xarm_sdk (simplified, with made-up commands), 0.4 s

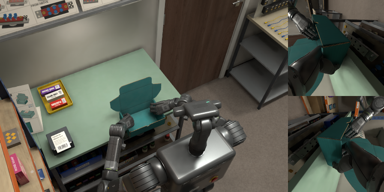R 493 -126 902, 72 1 -69, -7 100 -6, 17, tips 13 32 122, 20 65 124, 4 63 122, -12 66 122, -28 68 109. L 504 92 882, 73 6 -68, 3 99 11, 3, tips 15 -37 124, 21 -56 125, 4 -55 124, -12 -54 120, -27 -55 109. Base. Camera -395 459 2360, 54 -30 -78, -47 -88 2
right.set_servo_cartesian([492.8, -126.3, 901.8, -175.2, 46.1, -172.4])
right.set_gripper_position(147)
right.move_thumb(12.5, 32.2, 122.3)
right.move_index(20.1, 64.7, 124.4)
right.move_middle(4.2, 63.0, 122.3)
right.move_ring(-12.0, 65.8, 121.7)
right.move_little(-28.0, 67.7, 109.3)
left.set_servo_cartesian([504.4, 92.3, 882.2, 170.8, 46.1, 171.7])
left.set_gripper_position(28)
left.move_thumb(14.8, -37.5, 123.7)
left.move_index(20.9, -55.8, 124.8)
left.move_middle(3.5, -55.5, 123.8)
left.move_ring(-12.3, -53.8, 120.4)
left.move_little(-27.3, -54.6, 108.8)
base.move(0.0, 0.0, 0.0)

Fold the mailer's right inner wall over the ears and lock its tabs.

right.set_servo_cartesian([492.6, -130.8, 900.1, -175.0, 45.4, -171.4])
right.set_gripper_position(0)
right.move_thumb(17.4, 67.4, 105.6)
right.move_index(19.8, 38.1, 114.4)
right.move_middle(4.1, 55.1, 120.9)
right.move_ring(-12.0, 60.1, 121.7)
right.move_little(-27.6, 62.2, 109.3)
left.set_servo_cartesian([503.5, 91.4, 875.2, 170.9, 45.7, 171.7])
left.set_gripper_position(0)
left.move_thumb(21.8, -76.5, 100.7)
left.move_index(19.3, -33.5, 113.3)
left.move_middle(4.1, -49.6, 121.1)
left.move_ring(-11.5, -48.8, 118.4)
left.move_little(-27.3, -54.5, 108.8)
base.move(0.0, -0.2, 0.0)
